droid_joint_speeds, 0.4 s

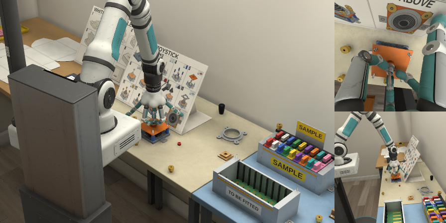R joints -12 36 122 0 22 156, 483 89 866, 0 0 -100, -81 -59 0, 24, tips 0 -20 133, 111 -36 131, 12 16 133, -12 16 132, -108 -35 133. Torso joints 746. Base. Camera -980 -1042 2034, 69 50 -52, 59 -81 0

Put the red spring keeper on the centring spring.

[0.00, -0.18, 0.05, 0.00, 0.13, 0.00, 0.82, 0.000, -0.004, 0.000, 0.000, 0.000, 0.000, 0.002, 0.003, 0.000, -0.002, 0.005, 0.001, 0.000, 0.000, 0.001, 0.000, 0.000, 0.000, 0.000]
